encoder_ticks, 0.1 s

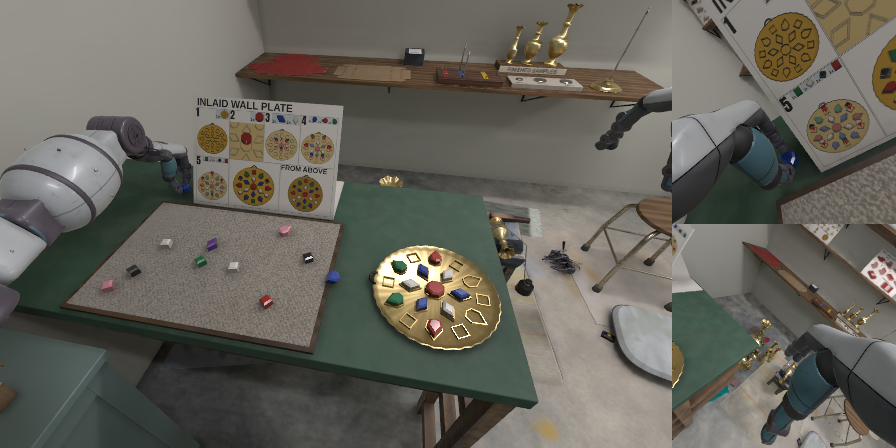R joints 55 91 -21 102 -95 64 -167, 644 -613 1140, 0 0 -100, 100 0 0, 119, tips 21 -13 152, 30 130 154, 6 130 155. L joints 89 32 -51 50 58 -54 -5, 1016 364 905, 6 5 -100, -97 23 -5, 9, tips 21 -36 153, 24 -76 155, 9 -54 82. Torso joints 467. Base. Camera 206 -9 1434, 74 -8 -67, -11 -99 0
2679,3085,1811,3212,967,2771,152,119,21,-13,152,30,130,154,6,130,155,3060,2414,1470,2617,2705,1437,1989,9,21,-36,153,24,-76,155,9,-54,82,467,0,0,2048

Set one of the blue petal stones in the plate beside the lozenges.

2679,3085,1811,3213,967,2771,153,119,21,-13,152,30,130,154,6,130,155,3062,2424,1474,2634,2714,1424,1979,0,22,-47,150,26,-65,152,9,-54,80,467,0,0,2048
